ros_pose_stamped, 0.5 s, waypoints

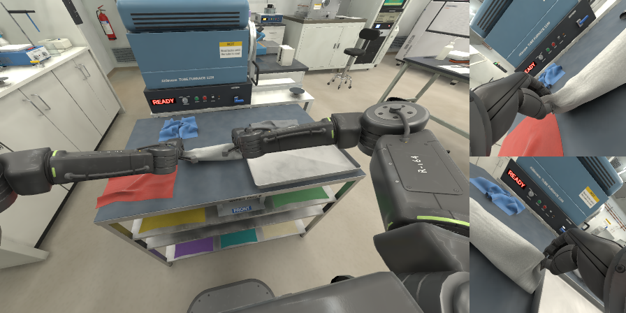R 602 -110 76, 35 2 -94, 94 3 35, 0, tips 13 37 102, 17 49 105, 3 47 105, -10 44 102, -24 46 92. L 602 108 62, 34 0 -94, -94 0 -34, 1, tips 14 -35 102, 18 -49 105, 3 -49 105, -10 -45 102, -23 -47 92. Base. Camera 133 -15 503, 68 -13 -72, -19 -98 0
right_pose: {position: {x: 0.6016, y: -0.1104, z: 0.0763}, orientation: {x: 0.684, y: 0.708, z: 0.129, w: 0.122}}
right_gripper: {position: 0.0000}
right_thumb: {thumb_x: 0.0129, thumb_y: 0.0373, thumb_z: 0.1021}
right_index: {index_x: 0.0171, index_y: 0.0488, index_z: 0.1049}
right_middle: {middle_x: 0.0031, middle_y: 0.0473, middle_z: 0.1046}
right_ring: {ring_x: -0.0104, ring_y: 0.0443, ring_z: 0.1024}
right_little: {little_x: -0.0235, little_y: 0.0460, little_z: 0.0919}
left_pose: {position: {x: 0.6020, y: 0.1082, z: 0.0621}, orientation: {x: -0.697, y: 0.695, z: -0.124, w: 0.123}}
left_gripper: {position: 0.0012}
left_thumb: {thumb_x: 0.0142, thumb_y: -0.0352, thumb_z: 0.1025}
left_index: {index_x: 0.0181, index_y: -0.0489, index_z: 0.1047}
left_middle: {middle_x: 0.0031, middle_y: -0.0491, middle_z: 0.1046}
left_ring: {ring_x: -0.0104, ring_y: -0.0450, ring_z: 0.1024}
left_little: {little_x: -0.0226, little_y: -0.0469, little_z: 0.0918}
base: {forward: 0.0000, left: 0.0000, turn_left: 0.000}

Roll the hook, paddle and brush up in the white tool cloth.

right_pose: {position: {x: 0.5800, y: -0.1109, z: 0.0581}, orientation: {x: 0.689, y: 0.714, z: 0.093, w: 0.087}}
right_gripper: {position: 0.0004}
right_thumb: {thumb_x: 0.0135, thumb_y: 0.0422, thumb_z: 0.1002}
right_index: {index_x: 0.0168, index_y: 0.0433, index_z: 0.1030}
right_middle: {middle_x: 0.0032, middle_y: 0.0462, middle_z: 0.1042}
left_pose: {position: {x: 0.5805, y: 0.1085, z: 0.0476}, orientation: {x: -0.702, y: 0.701, z: -0.089, w: 0.090}}
left_gripper: {position: 0.0004}
left_thumb: {thumb_x: 0.0142, thumb_y: -0.0411, thumb_z: 0.1003}
left_index: {index_x: 0.0174, index_y: -0.0442, index_z: 0.1028}
left_middle: {middle_x: 0.0032, middle_y: -0.0477, middle_z: 0.1041}
left_ring: {ring_x: -0.0104, ring_y: -0.0449, ring_z: 0.1024}
left_little: {little_x: -0.0227, little_y: -0.0469, little_z: 0.0918}
base: {forward: 0.0000, left: -0.0002, turn_left: 0.000}
